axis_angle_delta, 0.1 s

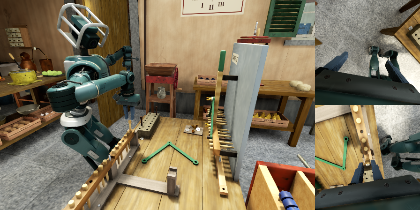R 255 -336 200, 0 0 -100, -88 47 0, 23. L 298 280 294, 0 0 -100, 0 -100 0, 110. Base. Camera 223 -1120 571, 21 91 -37, 97 -23 -1

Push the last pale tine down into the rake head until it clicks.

right position: 0.0 0.0 0.4
left position: 0.0 0.0 0.0
base: 0.0 0.0 0.0
